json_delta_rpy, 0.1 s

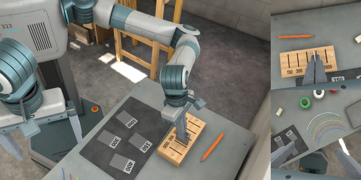R 678 52 325, 0 0 -100, 0 -100 0, 128. L 633 455 96, 22 16 -96, 58 -81 0, 1. Camera 1012 161 849, -63 20 -75, 31 95 0

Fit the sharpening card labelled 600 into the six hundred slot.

{"left": {"position": {"x": -0.1, "y": 0.4, "z": -0.5}, "grip": 0.01}}
